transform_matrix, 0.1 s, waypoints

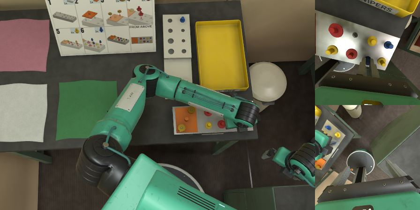R 397 -216 1094, 0 0 -100, 0 -100 0, 110. L 488 -33 914, 6 -2 -100, 69 -72 5, 12. Base. Camera 88 72 2221, 21 15 -97, 57 -82 0
right matrix: 1.000 0.000 -0.001 0.397 0.000 -1.000 0.001 -0.216 -0.001 -0.001 -1.000 1.094; gripper: 0.110
left matrix: 0.717 0.694 0.058 0.488 0.696 -0.718 -0.017 -0.033 0.030 0.053 -0.998 0.914; gripper: 0.012
base: 0.000 0.000 0.000

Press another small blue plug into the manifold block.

right matrix: 1.000 0.000 -0.001 0.398 0.000 -1.000 0.000 -0.216 -0.001 0.000 -1.000 1.094
left matrix: 0.717 0.695 0.058 0.488 0.696 -0.717 -0.015 -0.032 0.031 0.051 -0.998 0.904; gripper: 0.000
base: 0.000 -0.001 0.000
